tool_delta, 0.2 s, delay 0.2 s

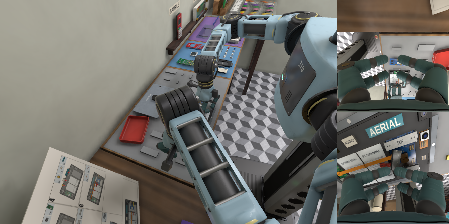R 138 573 539, 11 99 -8, 67 -1 74, 6, tips 19 -12 110, 19 10 109, -19 17 109, -19 -17 109. L 16 455 260, 6 99 12, -91 0 41, 16, tips 19 16 109, 19 -16 109, -19 -16 109, -19 15 109. Base. Camera 586, -4 73 68, 100 5 0

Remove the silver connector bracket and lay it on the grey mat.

R513505495489501514510t500495500i500506500m500502500r500499500 L500500500500500500501t500500500i500500500m500500500r500500500 B500500500
